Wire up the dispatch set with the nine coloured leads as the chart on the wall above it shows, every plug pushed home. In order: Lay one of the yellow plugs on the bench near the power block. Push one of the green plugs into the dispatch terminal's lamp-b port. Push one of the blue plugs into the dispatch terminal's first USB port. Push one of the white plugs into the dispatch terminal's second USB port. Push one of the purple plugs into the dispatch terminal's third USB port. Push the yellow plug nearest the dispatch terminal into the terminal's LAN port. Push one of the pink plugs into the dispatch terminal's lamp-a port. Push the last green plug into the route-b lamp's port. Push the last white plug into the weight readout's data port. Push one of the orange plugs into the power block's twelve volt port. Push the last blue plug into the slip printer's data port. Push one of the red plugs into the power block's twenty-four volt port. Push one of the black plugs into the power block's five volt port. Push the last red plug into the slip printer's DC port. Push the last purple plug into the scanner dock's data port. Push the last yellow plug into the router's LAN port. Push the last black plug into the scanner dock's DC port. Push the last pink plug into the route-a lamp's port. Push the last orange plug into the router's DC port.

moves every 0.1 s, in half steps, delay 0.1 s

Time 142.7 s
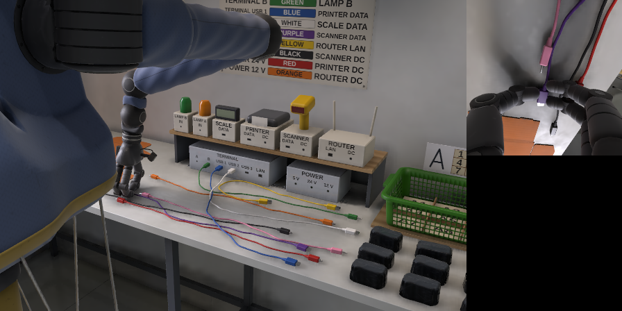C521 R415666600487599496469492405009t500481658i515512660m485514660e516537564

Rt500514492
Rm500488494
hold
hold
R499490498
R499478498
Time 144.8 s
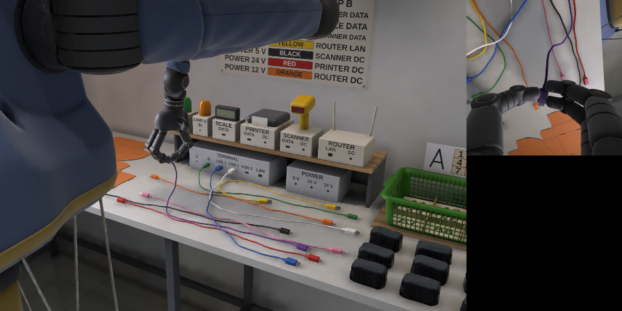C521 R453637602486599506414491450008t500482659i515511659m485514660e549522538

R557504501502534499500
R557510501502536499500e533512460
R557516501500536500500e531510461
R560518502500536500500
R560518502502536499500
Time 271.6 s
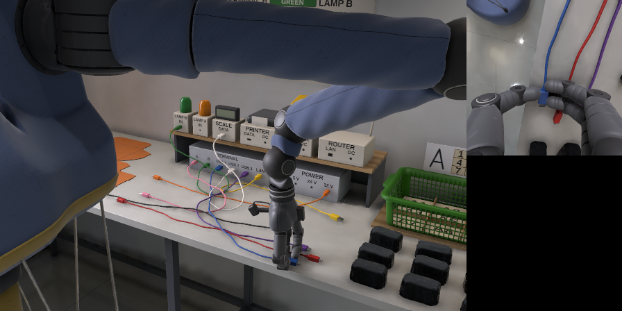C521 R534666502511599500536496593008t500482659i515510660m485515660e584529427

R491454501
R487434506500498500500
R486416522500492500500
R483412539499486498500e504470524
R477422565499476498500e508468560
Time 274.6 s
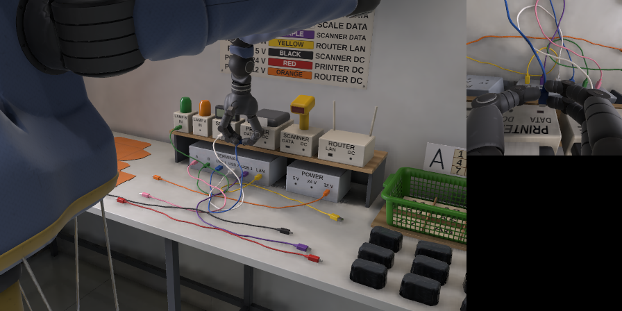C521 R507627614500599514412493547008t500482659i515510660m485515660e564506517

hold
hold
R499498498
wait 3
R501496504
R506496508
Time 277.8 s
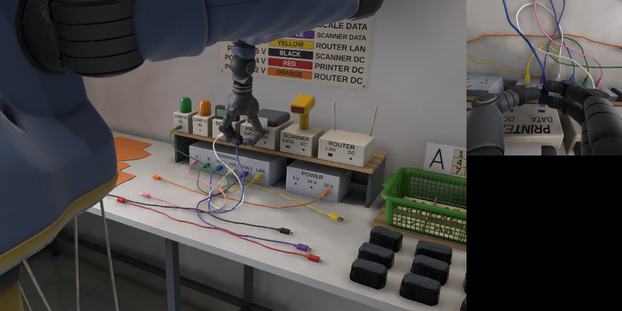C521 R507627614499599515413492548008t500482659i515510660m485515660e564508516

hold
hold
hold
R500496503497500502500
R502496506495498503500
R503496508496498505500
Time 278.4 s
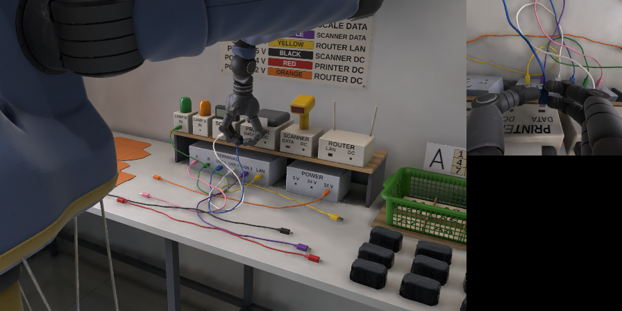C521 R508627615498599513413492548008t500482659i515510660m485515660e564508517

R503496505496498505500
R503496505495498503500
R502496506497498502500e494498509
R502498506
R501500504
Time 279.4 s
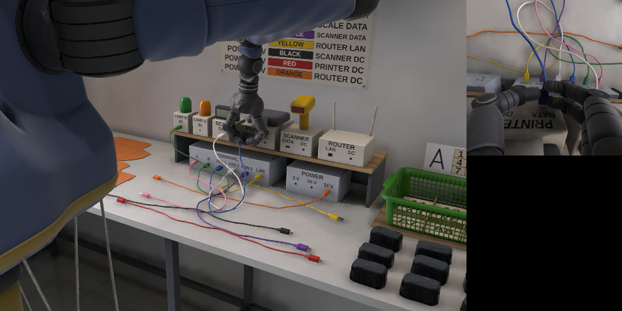C521 R510628618494599510412490547007t500482659i515509660m485515660e563508519

R501498504
R501498504
hold
hold
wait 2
R501498504503500508500
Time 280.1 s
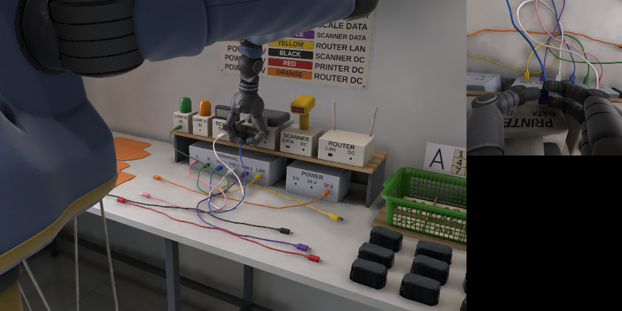C521 R510628618494599510412490547007t500482659i515509660m485515660e563508519

R502498503508500514500
R502498503502500503500
R502498506495500489500
R497498510489500481500
R499496508487500482500
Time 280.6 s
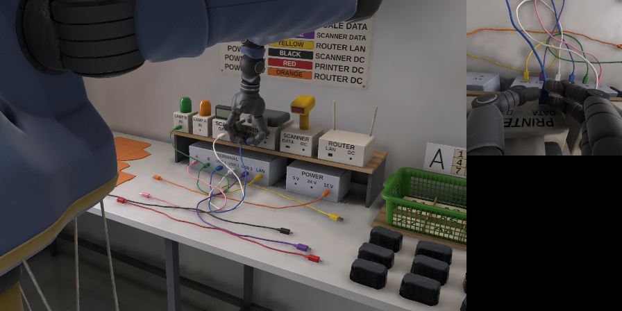C521 R510628618496600509412493547007t500483659i515509660m485515660e561508521

hold
R505498507499500498500
R507498507502500503500
R506498508502500503500
R505498511502502503500
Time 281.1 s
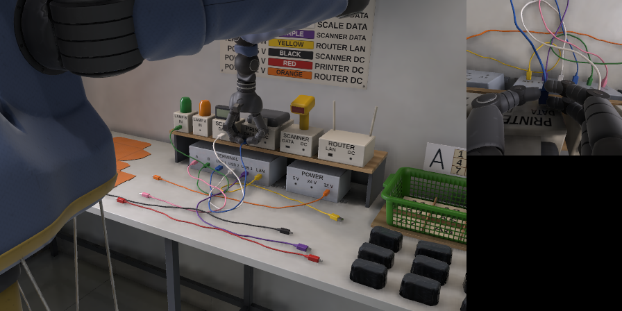C521 R510628619498600507412495546007t500482659i515509660m485515659e560507523

R504498509502502503500
R503498508503500505500
Re504502495
R506498508502500503500
hold
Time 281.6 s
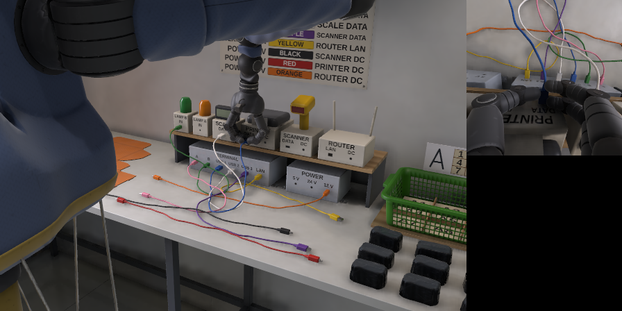C521 R511628620495599509412491547007t500482659i515510660m485515659e562508521

hold
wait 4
R502498503
R500496500m500488495
R499496498t500510494i500495496m500492497
Rt500500498i500505499m500501499
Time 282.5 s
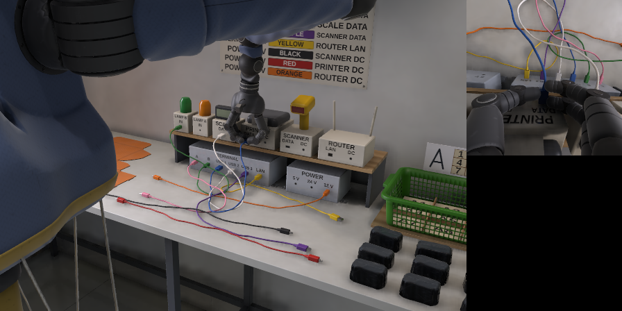C521 R511628619495599510412491547008t500482659i515510660m485515660e562508520

Rt500494500i500510500m500507500
Rt500492500i500512500m500508500
Ri500510501m500508501
Rt500497500
Rm500504500
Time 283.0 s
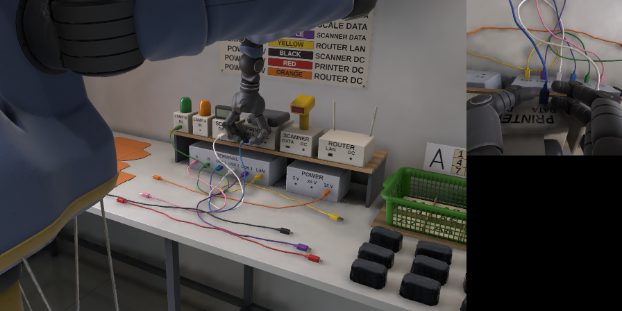C521 R511628619495599510412491547026t500475658i515523660m485524660e562508520

R496494498m500502500
R491480491t500501500
R487466482m500498500
R477462464
R469466453
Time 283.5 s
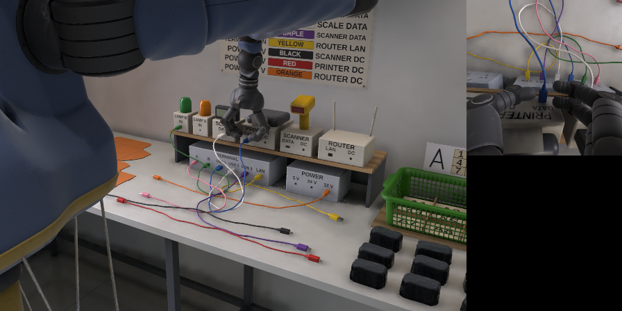C521 R509622616495599510412491547026t500476658i515523660m485524660e564505517

R472476461m500499500e511488480
R483484475m500499500
R488490486498500501500
R491494491
hold
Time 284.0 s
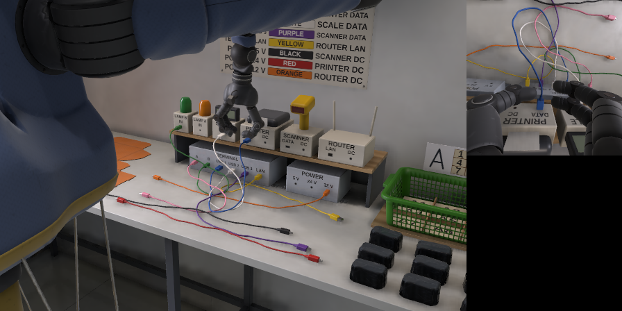C521 R504619609494599510412490547025t500476658i515523660m485523660e565503514

hold
hold
R485496482500498500500
R469494466500496500500
R451492459502486499500
R436494462500476497500e494494509
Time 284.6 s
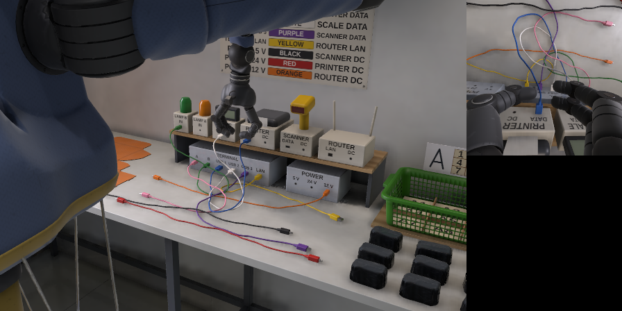C521 R500618604494599510411490544025t500476658i515523660m485523660e566503512

R430498471499468498500e486492522
R431500482499464498500e480496531
R433500488500462500500e479500532
R433500488500464500500e480500531
R434498486502464499500e481498528
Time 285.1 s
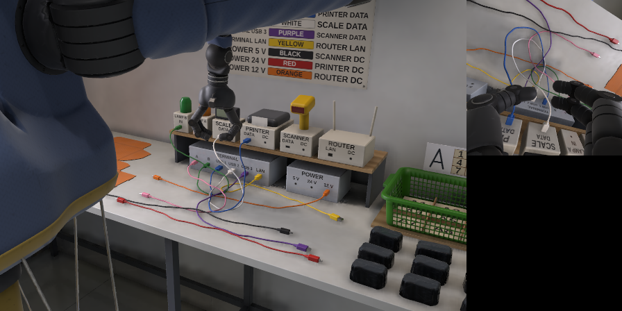C521 R483619598493599508401492514025t500476658i515523660m485523660e561500520

R435500487502464499500e477500533
R435502487500464500500e475502534
R433506488500464500500e475502534
R432516487502464499500
R435522487502464499500
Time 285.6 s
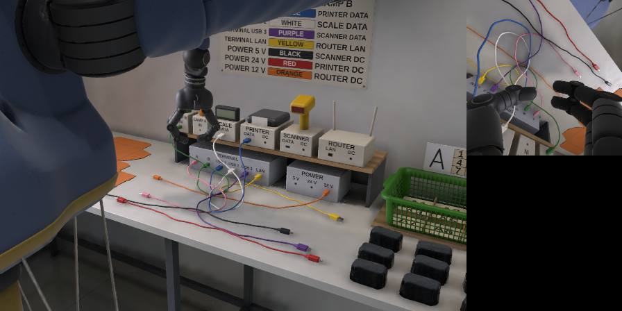C521 R465620595492599507402493481025t500476658i515523660m485523660e553500531

R435530487502462499500
R432534487503464500500
R432534487503464500500
R435532487503464500500e464520540
R434532486502464499500
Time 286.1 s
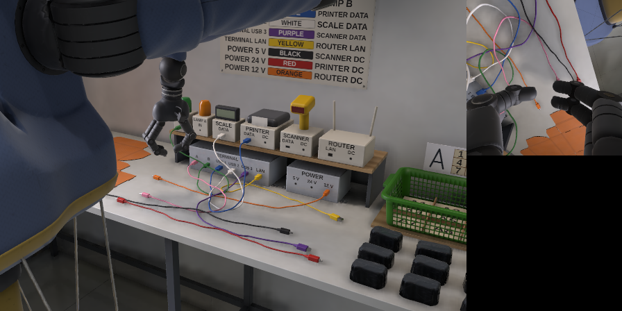C521 R448629592491599505415495448025t500476658i515523660m485523660e543505543

R434534486503464500500
R435536487503464500500
R435534487501464502500
R432532487501464502500
R435534487503464500500e453524538
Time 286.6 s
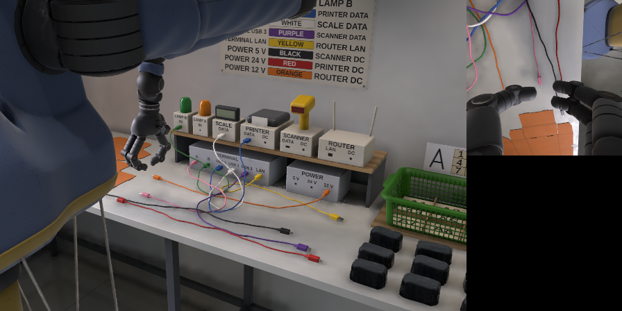C521 R431639588489599503437496423025t500476658i515523660m485523660e532512554

R435540487503464500500e449524538
R439544489503466500500
R453554492503474500500
R471560494501484502500
R485550493500492500500
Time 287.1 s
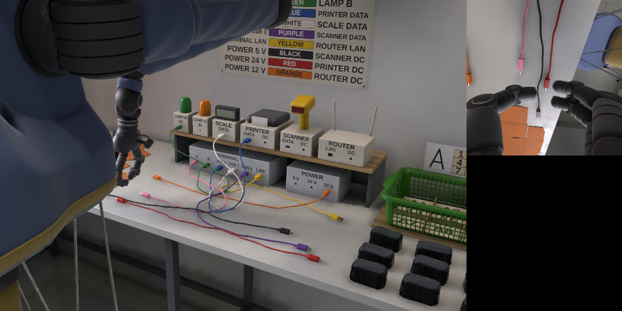C521 R416652586488599502462497408025t500476658i515523660m485523660e520522563

R493530497
R496516498
R497508500501500502500
hold
hold
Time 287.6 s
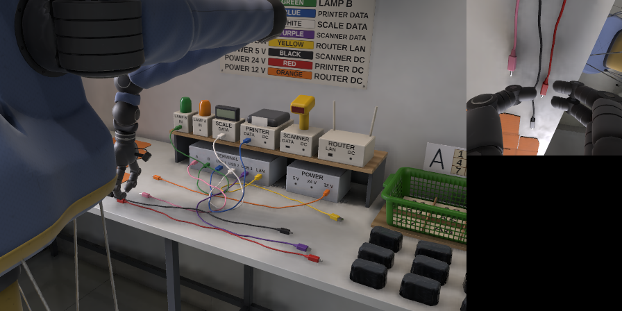C521 R415659585488599502464497407025t500476658i515523660m485523660e519526563

hold
R483506504
R471516511499498498500
R474524508
R485524503
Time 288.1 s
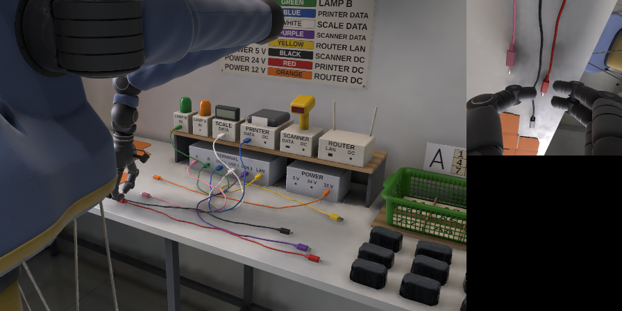C521 R411662587488599501465497406025t500476658i515523660m485523660e515529566

R493522500
R499518498
R507510493
R515506487
R520504486t500499502
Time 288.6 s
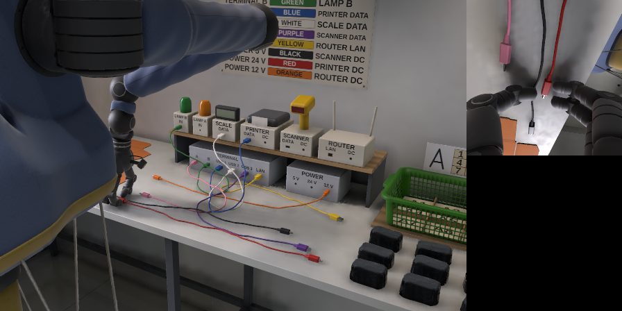C521 R411666587488599502465497406024t500477657i515523660m485523660e515531565

R518504487500500500500
R510504490t500498503i500500501
R505504494t500497503
Rt500497503
Rt500497503
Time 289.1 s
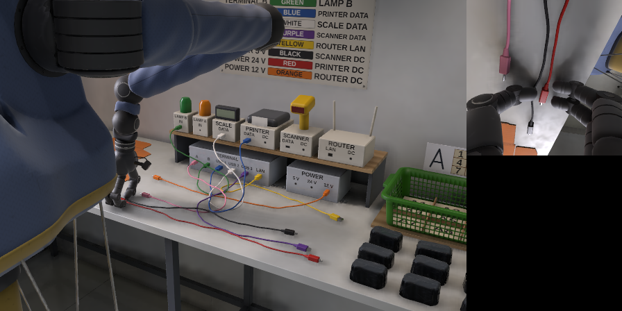C521 R414666585488599502465498406024t500477657i515523660m485523660e518531564

Rt500497504
Rt500496504
Ri500501501
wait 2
R502502496t500495504
R502500496t500501502i500496500m500496500
R502500496500502500500t500503501i500495500m500495500
R500502497t500504500i500494499m500495500
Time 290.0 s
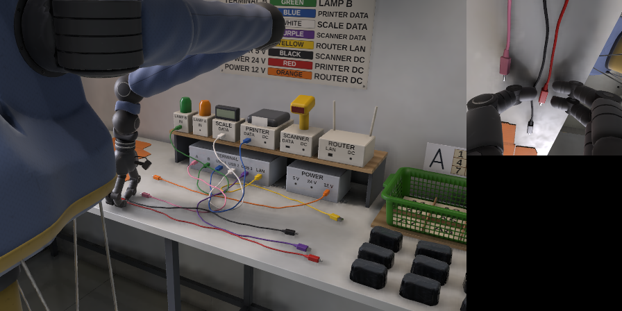C521 R415665585489599502465498406020t500478659i515520660m485520660e518531564

Rt500504500i500495500m500495500
Ri500495500m500495500
Rt500503500i500495500m500495500
Rt500503500i500495500m500495500
Rt500504500i500495500m500495500
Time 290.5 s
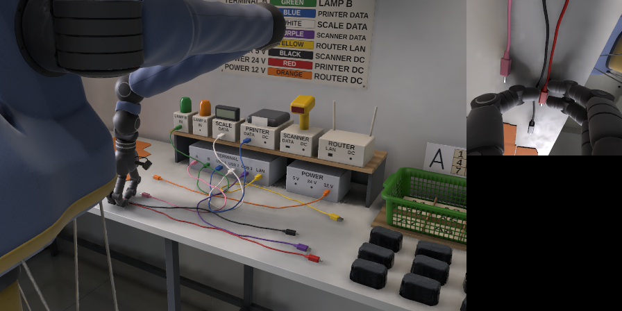C521 R415666585489599502465498406009t500482658i515513660m485513660e518531564

Rt500499501i500495500m500499500
Rt500499500i500499499
Rt500505497i500495497m500495497
Rt500511495i500492495m500491495
Rt500514493i500489494m500488494
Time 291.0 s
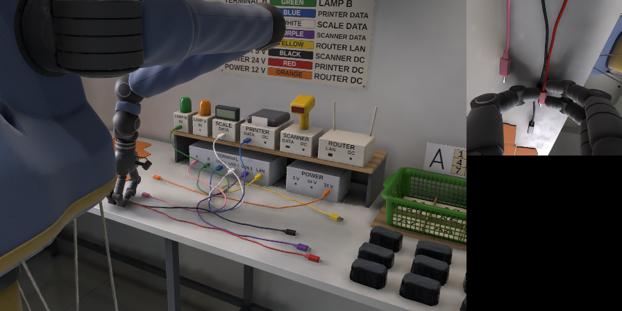C521 R415666585488599502465498406006t500483657i515510660m485511660e518531564

hold
Rt500513493
Ri500490494
Rt500514493m500488494
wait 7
R498490497e500490500
R499478496
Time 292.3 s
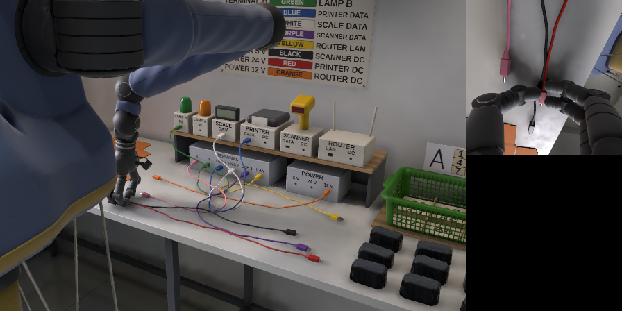C521 R415665585488599502465498407004t500484658i515509659m485511660e518530564

R502456496
R509434496500502500500
R522418497500506500500
R535414495500512500500e543432470
R559422493500522497500e556436458
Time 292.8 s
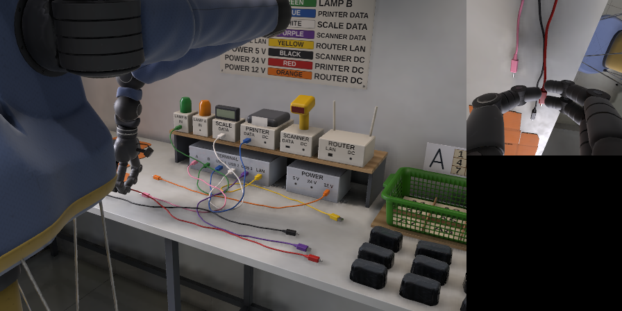C521 R419650584488599503462498408004t500484658i515509660m485512660e525517559

R579434494500530497500e570452443
R590442493502534499500e577460431
R593442493503534498500
R591444490502534496500
R589444491500534497500
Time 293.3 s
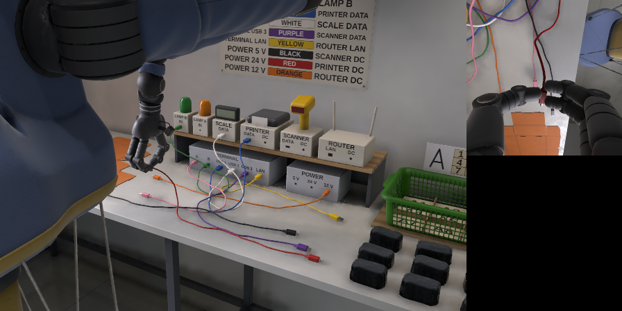C521 R441633582491599509437501422004t500484658i515509660m485512660e544504542

R590448493500534497500e559460424
R595450492501534494500
R596458491501536494500
R596466491500536497500
R599474491501536494500e548486425
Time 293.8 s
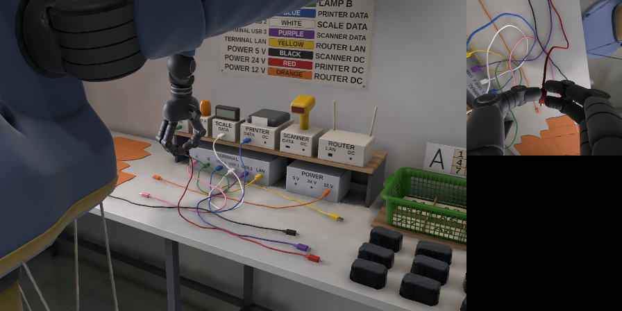C521 R468620580497599512415504447004t500484658i515509660m485512660e560496520

R599484491501536494500e539488431
R596492491501536494500e538498432
R596498491501538494500e536508436
R599502491501538494500e532510438
R599508491499536496500e531512439
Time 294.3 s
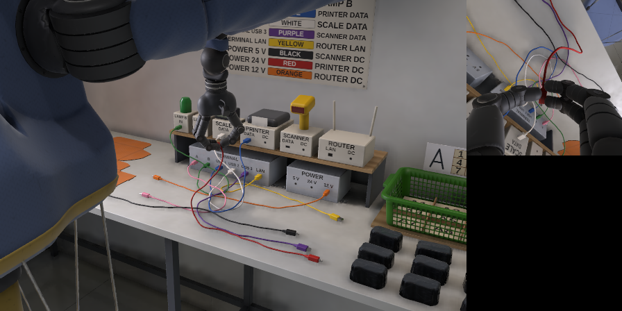C521 R495618578504599513402507479004t500484658i515509660m485512660e570495502

R596520491499536496500e526520447
R592534492501534494500e522526458
R589550494500534493500
R583558493501532494500
R582564491501530494500
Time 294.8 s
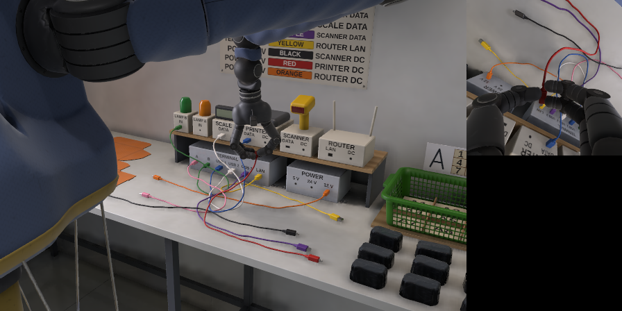C521 R521628576511599510401510511004t500484658i515509660m485512660e576502491

R582564491499530496500e512536479
R581560494499530496500
R580560495499530496500
R575558506501526494500
R564554518502520496500
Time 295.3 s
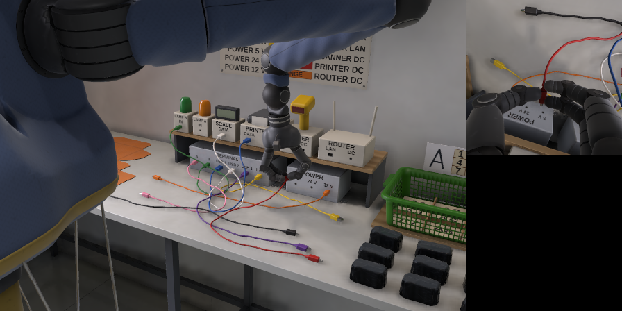C521 R544645575516599504409513538004t500484658i515509660m485512660e578512488

R549544532500510497500
R536534538500504497500e490518531
R523522536
R512512524
R505504511
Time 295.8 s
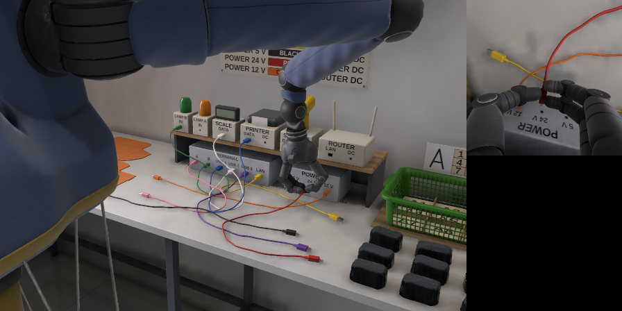C521 R556656583518598503412514545004t500484658i515509660m485512660e576517494

R502500506
hold
hold
hold
hold
hold
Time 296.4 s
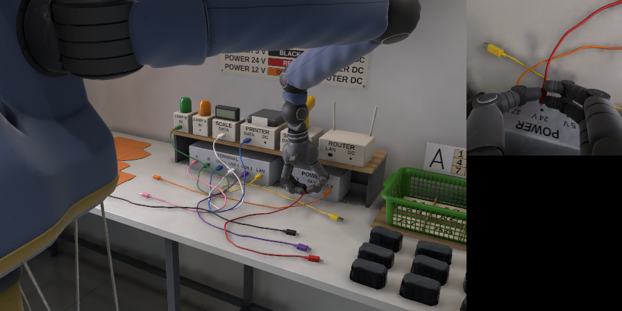C521 R557657584518598504412514545004t500484658i515509660m485512660e576517495

R499498506500502500500
R501498512
R502498513500502500500
R502498510
R503500508500502500500
R502502506
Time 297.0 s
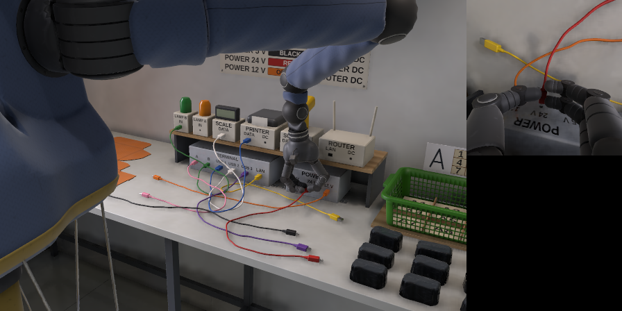C521 R558657587518598503413514546004t500484658i515509660m485512660e575518497

R501502504
R501502504
R501500504
R501498504
R502498506
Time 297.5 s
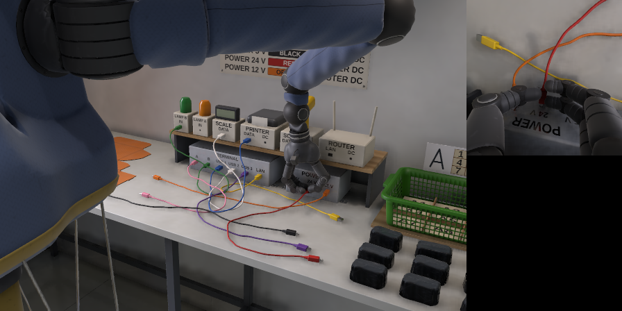C521 R559658588518598503413514547004t500484658i515510660m485512660e574518498

hold
hold
hold
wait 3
R503496508
R505496514
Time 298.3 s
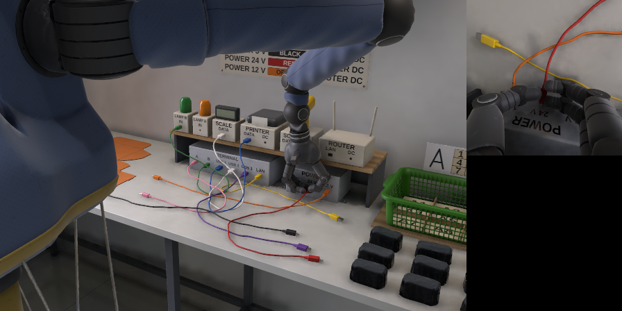C521 R559658589518598503413514547004t500484658i515509660m485512660e574519498

R506496515
R506496515
R505498511
R502496510
hold
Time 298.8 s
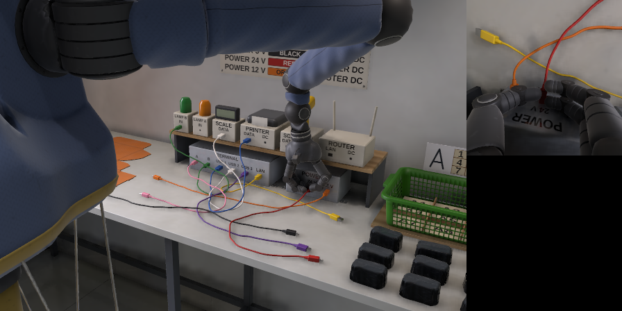C521 R560658590518598503413514547004t500484658i515509660m485512660e574519499

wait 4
R501496504
R498496501i500489494
R497496500t500509494i500494496m500492495
Rt500501499i500504499m500502498
R498496501t500495500i500511500m500508499
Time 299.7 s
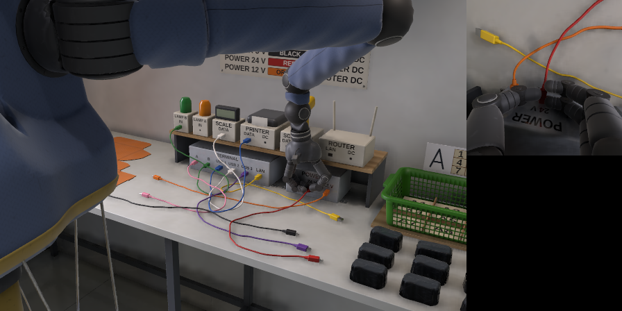C521 R560658590518598503413514547005t500484658i515509659m485512660e574519499

Rt500494501i500512501m500509500
Rt500493501m500509501
Rt500497500i500503500m500507501
hold
R496494498
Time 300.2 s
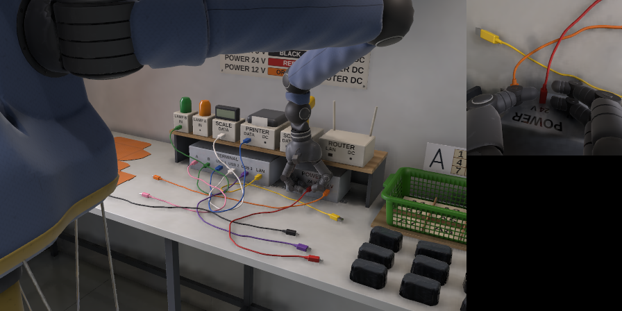C521 R560658590518598503413514547022t500477658i515521660m485523660e574519499

R493480490t500501500
R486466480m500498500e506480484
R476460466m500497500
R471466455500500500500
R476476458
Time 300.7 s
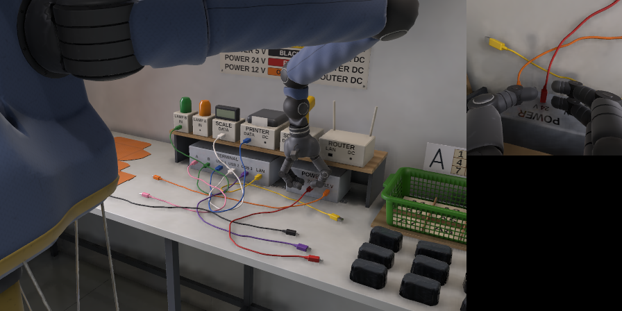C521 R557652585518598504413514547021t500478658i515521659m485522660e576514493

R483484473
R488490486
R493494493
hold
hold
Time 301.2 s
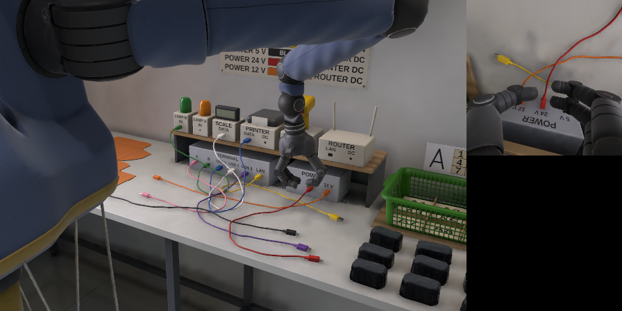C521 R553649580518598504413514547021t500478658i515521659m485521660e577514490

hold
R483490483e503492493
R465484468500496500500t500498500i500502500m500502500
R444468469501490502500
R425454477501484502500
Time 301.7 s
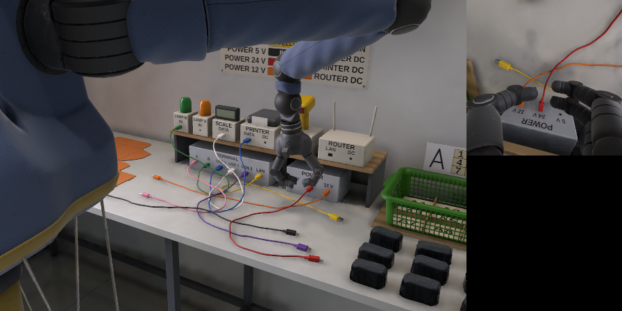C521 R547646575517598505411513544023t500477658i515522660m485522660e578511487

R413438495501478502500
R409432510500474503500e488468525
R411430516498474504500e486462529
R409432517500474503500e485460530
R408434516500472503500
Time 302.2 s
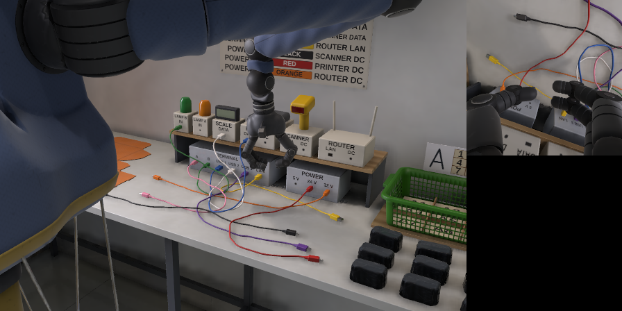C521 R524629576514599509403511523025t500476658i515523660m485523660e575502493

R408438516500472503500
R401454516498470504500
R393472519499468506500e470486558
R392488520499468506500e468490562
R389498519501466504500e464502567
